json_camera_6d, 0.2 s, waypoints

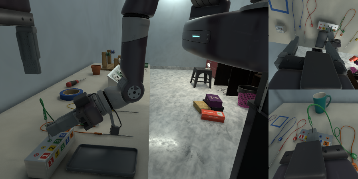R -205 100 414, -87 46 -17, -34 -32 89, 2. L -199 -24 259, -1 94 33, 10 -33 94, 94. Camera 319, 1 -94 -33
{"right": {"position": [-0.205, 0.100, 0.414], "rotation": [-0.355, -0.830, -0.431, -0.335, -0.318, 0.887], "gripper": 0.002}, "left": {"position": [-0.199, -0.024, 0.259], "rotation": [-0.995, -0.044, 0.086, 0.096, -0.332, 0.938], "gripper": 0.094}}

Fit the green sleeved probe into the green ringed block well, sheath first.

{"right": {"position": [-0.205, 0.102, 0.415], "rotation": [-0.359, -0.827, -0.433, -0.336, -0.318, 0.887], "gripper": 0.017}, "left": {"position": [-0.199, -0.024, 0.258], "rotation": [-0.995, -0.045, 0.086, 0.096, -0.331, 0.939], "gripper": 0.094}}
